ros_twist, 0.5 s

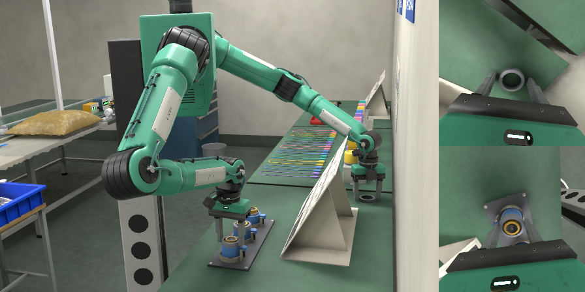R 177 -271 66, 0 1 -100, -91 42 1, 55. L 679 137 16, 0 0 -100, 100 6 0, 71. Base. Camera 195 -1530 684, -3 96 -26, 100 2 -5

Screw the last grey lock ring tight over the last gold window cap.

right_twist: {linear: {x: 0.001, y: 0.000, z: 0.002}, angular: {x: 0.00, y: 0.00, z: -0.02}}
right_gripper: {position: 0.066}
left_twist: {linear: {x: 0.000, y: 0.000, z: 0.001}, angular: {x: 0.00, y: -0.01, z: 0.00}}
left_gripper: {position: 0.045}
cmd_vel: {linear: {x: 0.000, y: 0.000}, angular: {z: 0.000}}
